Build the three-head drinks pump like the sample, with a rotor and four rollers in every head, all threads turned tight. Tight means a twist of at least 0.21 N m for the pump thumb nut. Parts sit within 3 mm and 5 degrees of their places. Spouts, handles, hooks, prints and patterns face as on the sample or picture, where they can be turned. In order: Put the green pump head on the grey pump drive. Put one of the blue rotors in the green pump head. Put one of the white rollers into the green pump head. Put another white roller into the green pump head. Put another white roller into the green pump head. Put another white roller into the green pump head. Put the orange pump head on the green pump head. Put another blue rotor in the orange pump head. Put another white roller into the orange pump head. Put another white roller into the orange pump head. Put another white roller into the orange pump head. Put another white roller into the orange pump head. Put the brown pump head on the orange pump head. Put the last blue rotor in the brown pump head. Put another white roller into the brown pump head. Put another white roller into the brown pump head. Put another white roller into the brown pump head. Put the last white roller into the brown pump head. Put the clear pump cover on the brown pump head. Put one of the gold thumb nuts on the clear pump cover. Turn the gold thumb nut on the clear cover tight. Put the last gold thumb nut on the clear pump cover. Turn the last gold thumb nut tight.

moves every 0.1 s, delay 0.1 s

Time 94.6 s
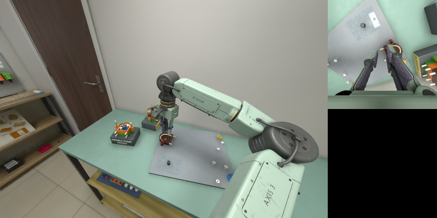C531 R507594351500600501427499568021e576556296

R551516479500489499500e527504453
R549517480500489500500e524505452
R549517480499489500500e521510455
R549518480499488499500e517509455
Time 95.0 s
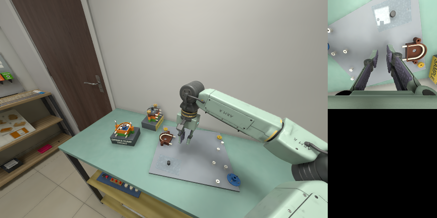C531 R529600342500600501416499555021e588558276

R548519481500488499500e513505454
R548519481500489499500e511510456
R545520481499489500500e510518462
R536521485499491500500
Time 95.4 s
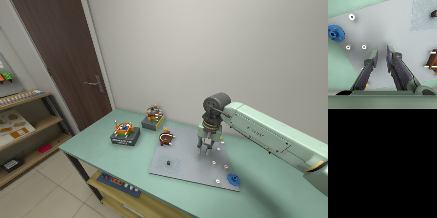C531 R550608334500600501408500540021e595562257

R525518490500493500500
R512510495500496499500
R503503499
R500500500
